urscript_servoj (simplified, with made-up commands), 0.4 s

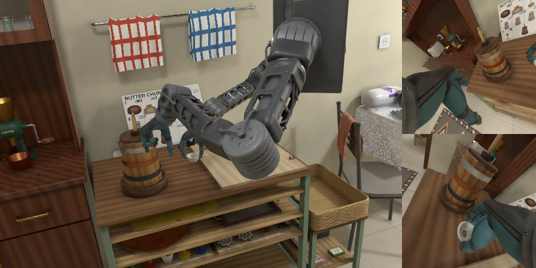R joints 36 29 -76 103 8 -71 70, 465 -33 111, 0 0 -100, 99 12 0, 47, tips 15 13 125, 24 75 126, 6 76 126, -10 41 59. L joints 10 60 -24 129 38 -69 38, 462 259 269, -1 -1 -100, -99 17 1, 55, tips 15 1 125, 15 -94 126, 6 -44 74, -10 -40 66. Torso joints 537. Base. Camera -45 1188 749, 33 -86 -38, -94 -32 -8
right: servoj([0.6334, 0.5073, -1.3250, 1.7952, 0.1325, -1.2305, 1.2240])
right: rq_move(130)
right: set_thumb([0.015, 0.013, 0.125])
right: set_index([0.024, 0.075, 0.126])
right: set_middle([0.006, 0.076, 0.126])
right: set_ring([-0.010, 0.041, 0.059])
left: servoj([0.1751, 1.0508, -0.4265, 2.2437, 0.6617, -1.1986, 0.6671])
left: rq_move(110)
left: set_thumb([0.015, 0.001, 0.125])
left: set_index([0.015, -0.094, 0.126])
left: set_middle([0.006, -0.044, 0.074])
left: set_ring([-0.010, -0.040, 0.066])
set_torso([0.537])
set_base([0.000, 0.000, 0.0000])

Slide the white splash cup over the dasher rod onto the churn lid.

right: servoj([0.8158, 0.4513, -1.2151, 1.8257, 0.3481, -1.3966, 1.0983])
right: rq_move(169)
right: set_thumb([0.016, 0.026, 0.123])
right: set_index([0.023, 0.069, 0.125])
right: set_middle([0.006, 0.069, 0.124])
right: set_ring([-0.010, 0.043, 0.056])
left: servoj([0.1766, 1.0511, -0.4261, 2.2442, 0.6636, -1.2008, 0.6669])
left: set_thumb([0.015, 0.000, 0.124])
set_base([0.000, 0.000, -0.0001])
